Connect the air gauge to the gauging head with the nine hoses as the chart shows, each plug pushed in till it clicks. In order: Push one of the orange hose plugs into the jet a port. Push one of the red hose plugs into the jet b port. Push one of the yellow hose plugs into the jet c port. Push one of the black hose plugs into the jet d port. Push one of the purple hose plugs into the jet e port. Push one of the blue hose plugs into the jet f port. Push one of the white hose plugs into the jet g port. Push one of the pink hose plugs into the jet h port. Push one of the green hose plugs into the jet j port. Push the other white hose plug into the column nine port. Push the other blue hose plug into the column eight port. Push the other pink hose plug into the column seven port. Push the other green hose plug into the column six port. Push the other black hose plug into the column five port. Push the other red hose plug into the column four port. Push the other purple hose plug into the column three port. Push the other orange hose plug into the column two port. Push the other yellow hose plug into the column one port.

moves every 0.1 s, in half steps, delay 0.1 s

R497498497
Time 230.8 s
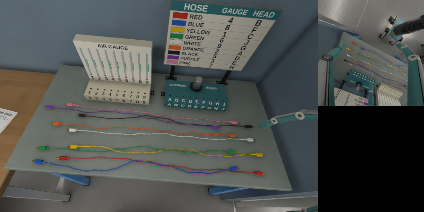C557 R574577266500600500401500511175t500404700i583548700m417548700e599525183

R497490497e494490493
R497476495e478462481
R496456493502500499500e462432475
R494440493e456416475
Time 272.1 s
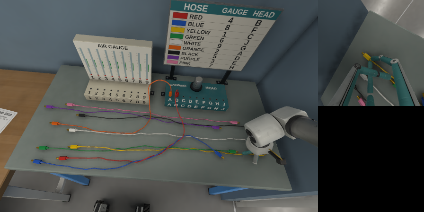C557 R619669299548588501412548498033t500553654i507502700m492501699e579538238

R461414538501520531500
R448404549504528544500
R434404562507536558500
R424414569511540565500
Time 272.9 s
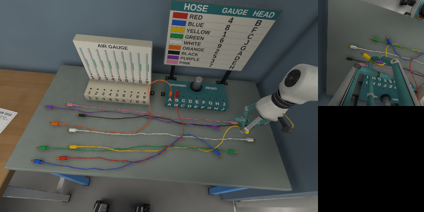C557 R594644320492600503407491536033t500553654i507502700m492501699e583543232

R412480565530538561500
R412490565535538562500
R407500569541540562500
R400508574545542559500
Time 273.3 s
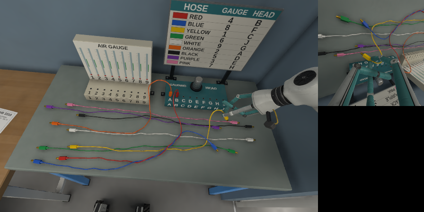C557 R579640332464590522424457549033t500553654i507502700m492501699e588552229

R396516575548542555500
R398520575549540550500
R414524565542534540500e512570483
R431524555531528530500e503552503
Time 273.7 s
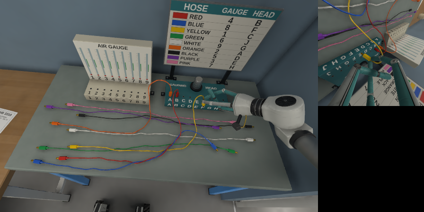C557 R558641350445560558460420545033t500553654i507502700m492501699e593566222

R439524549525522521500e498534519
R443528546520518514500e494516534
R447532545514512509500e485500553
R457532537e482492557
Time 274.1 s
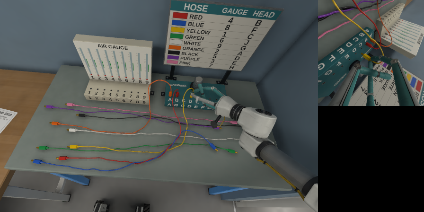C557 R550643360446545572476411538033t500553654i507501700m492501699e593572224

R466528530e482490554
R480518519e487490540
R486510511e490494529
Re493494516
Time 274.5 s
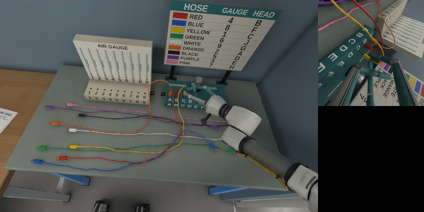C557 R544649366447541574478409535033t500553654i507501700m492501699e590570233

R494498501500502500500
Re496494509
hold
hold
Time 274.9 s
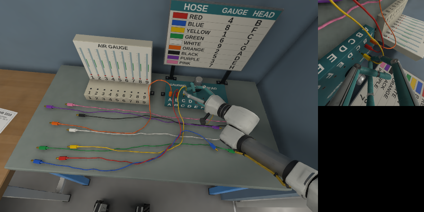C557 R544649367448541575479409535033t500553654i507501700m492501699e589570234

hold
hold
R497500495497500497500
R496502493495500495500e494484510
R496502493e493480512
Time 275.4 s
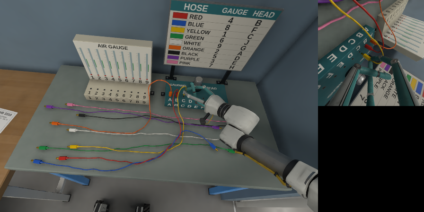C557 R543649367448542574478409536033t500553654i507501700m492501699e589569235

R497502495e493482512
R498504499e491488516
R497504503e490494521
R497502505e489492523
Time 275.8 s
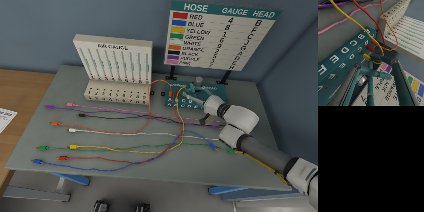C557 R543650366449544574477410538033t500553654i507501700m492501699e588566236

R495504503e490490519
R496506501e491494516
R499510496e493496514
R499508494e493496514
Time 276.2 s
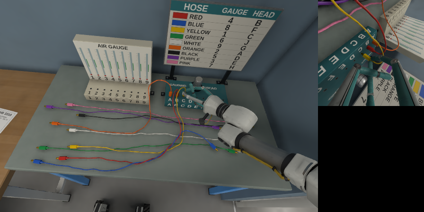C557 R543652367449544574477410537033t500553654i507502700m492502699e587565239

R499506494e493496514
Re494498512
hold
hold
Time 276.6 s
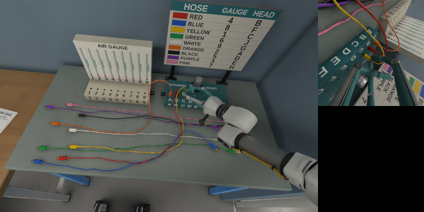C557 R543652367448544574477410537034t500553654i507503700m492503700e586564240

hold
hold
R497504497492500494500
R497508497485500487500
R497512497482500484500
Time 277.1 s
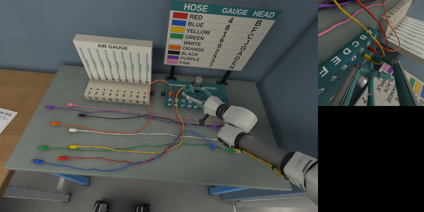C557 R543653366449545573476411538034t500553654i507504700m493504700e586563240

R499516494482500484500
R501524494487500487500
R503528493
R503532493
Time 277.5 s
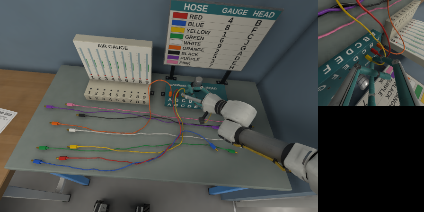C557 R543655366453556569468417546038t500553654i508508701m493508700e583557244

R503536493i487490495m513489495
R503534493i487486494m513486494
R504532491i487488495m514487495
R506530488
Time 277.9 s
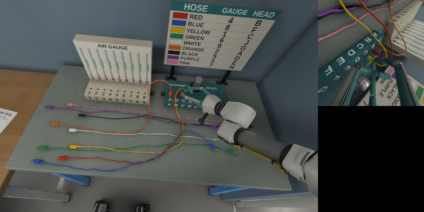C557 R544656366453555569468417545043t500553654i508513701m492514700e583558244

R506528488
hold
hold
hold
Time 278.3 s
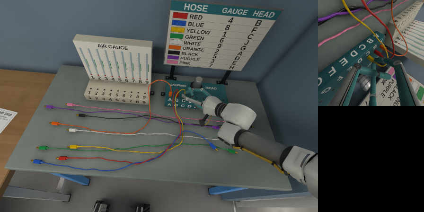C557 R544657365453555569468417545044t500553654i508514701m493514701e584559244

hold
R496506499
R493494504
R489484507
R489482507
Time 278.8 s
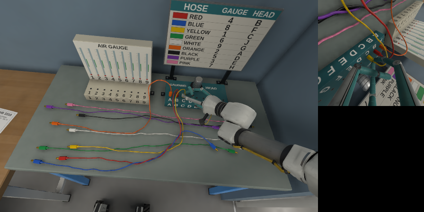C557 R544657365453556569468417546042t500553654i508512701m493512701e583558244

R491484504i487494495m514493495
Ri487499496m513498496
Rm513500496
hold
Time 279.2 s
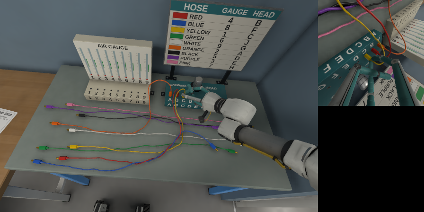C557 R543655367454557568468418547034t500553654i508503700m493503700e582555245

hold
Ri507504500m490506500
Ri510506500m486508499
Ri513508500
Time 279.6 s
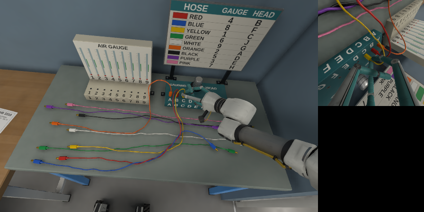C557 R543655367454557568467418547034t500553654i508503700m492504700e582555245

Ri504502500m496502500
Ri497499500m504498500
Ri495497500m506497500
Rm505498500
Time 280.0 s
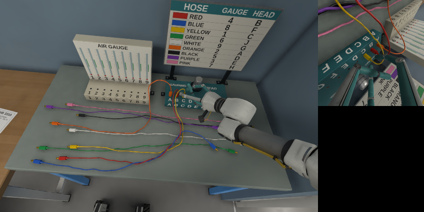C557 R543654367454557568468418547049t500553654i517509700m482510700e582555245

hold
Rm501499500
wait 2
R499490494
R502478491
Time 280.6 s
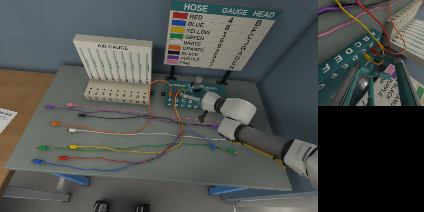C557 R543654367454557568468418547044t500553654i514508700m486508700e582555245

R510456483495498497500
R518438473490492492500
R535412463479482482500
R550398451469474474500e390352540
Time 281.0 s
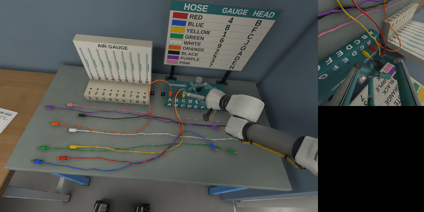C557 R546647363453561564464420549044t500553654i514508700m486508700e579547244

R568396441460466462500e385374543
R580410430452460454500e411420533
R590436428451456446500e445464529
R598462426450456442500e475498526
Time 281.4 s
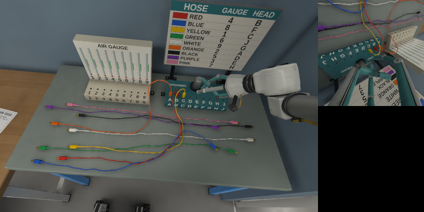C557 R558632352459582540438443554044t500553654i514507700m486507700e562523249

R603492429455458439500e494518526
R600514436461458437500e499526529
R598536443466456434500e501530531
R593552450470454431500e497530533
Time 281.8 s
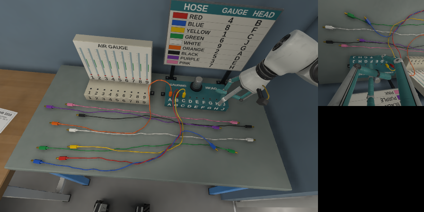C557 R577632338486599509412484544044t500553654i514507700m486507700e558522252

R591570456473454428500e498534535
R586582464479456427500e496538538
R578588474485458434500e499544539
R568590484491464443500e501552541
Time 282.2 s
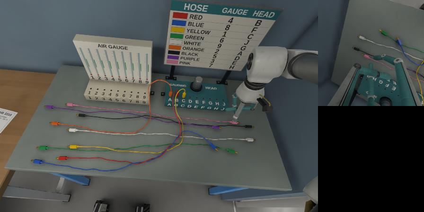C557 R596644330528596496406528519044t500553654i514507700m486507700e558526257

R555580491494474458500e508556535
R544568494498482472500e515556527
R530544497e518546514
R518526498e520536506
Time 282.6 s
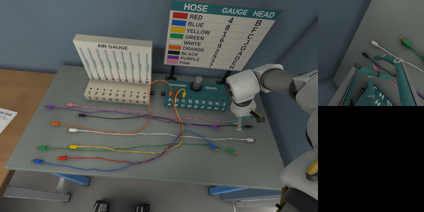C557 R607657328549587498413549504044t500553654i514507700m486507700e559534262

R508512498e520528499
Re519522495
hold
hold
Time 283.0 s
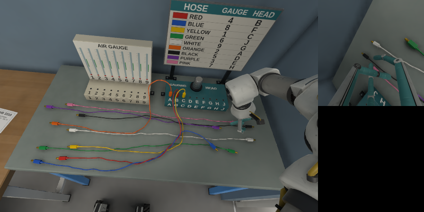C557 R610660329551586499414551502044t500553654i514507700m486507700e561538262

hold
R502502500
R509506502e516528500
R521516510e527546500
R532522515e533560501
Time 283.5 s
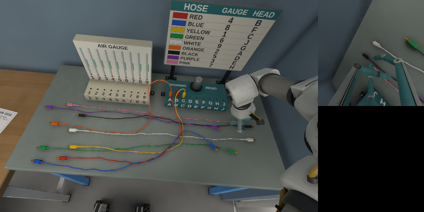C557 R610661329551586499414551502044t500553654i514507700m486507700e562539262

R534528515500502500500e531566503
R532530513e522562507
R522528507
R511524504
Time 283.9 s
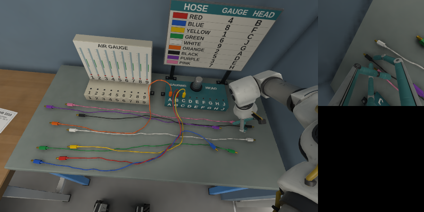C557 R616666332551586498414551503044t500553654i514507700m486507700e567549262

R502518501
R500512500
hold
Ri499502500m500501501
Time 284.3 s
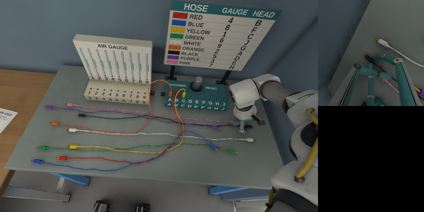C557 R618670333551586498414551503043t500553654i514506700m487507699e567552264

Ri499504500m499503501
Ri499506500m499504501
Ri499508500m498506502
R497502497i500508501m497507502
Ri501508502m496507502
Ri488495498m511496498
Ri483491497m518492496
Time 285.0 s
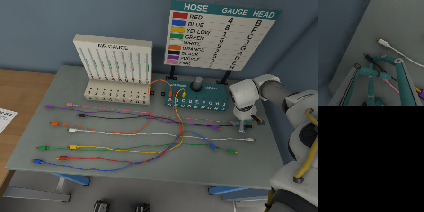C557 R618670333551586498414551503042t500553654i511509699m487507699e567552264

Ri486492497m516493496
Ri490499499m511500498
R499498496i490502498m511503498
hold
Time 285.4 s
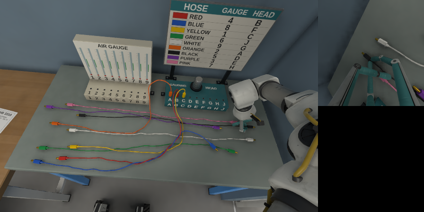C557 R618671333551586498414551503033t500553654i506503699m492502700e567553264

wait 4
R496492499
R492482500500502502500
R484458504502506510500
R477434507503512520500
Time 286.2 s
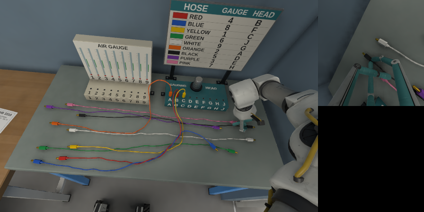C557 R618670333551586498414551503035t500553654i506506700m492505701e567552264

R466416514504522536500
R457408518507530550500
R448412522512536559500
R440418524515540566500
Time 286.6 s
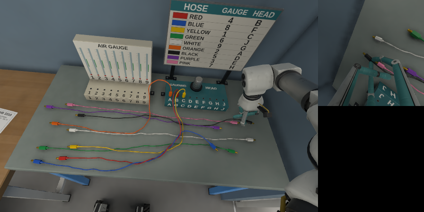C557 R612658335534594495407535515035t500553654i507506700m492505701e571550259

R428432525522542569500
R420442525527544572500
R414456526532544568500
R410466527534544566500
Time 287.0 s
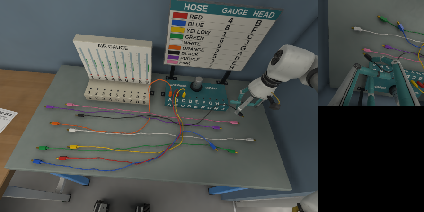C557 R598646341494600504409493540035t500553654i506506700m492505701e577553253

R406480528539542563500e552532422
R402490529543542560500e552538416
R399502532548542559500e550542406
R397510534549542554500e545556412
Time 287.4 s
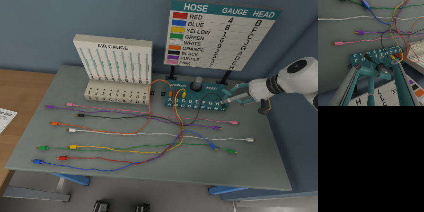C557 R580642348462587531432451554035t500553654i507506700m492505701e585558239

R402522537548540548500e535564430
R408528538544536541500e528574451
R426534536533528529500e512564479
R442534532525520519500e504546501
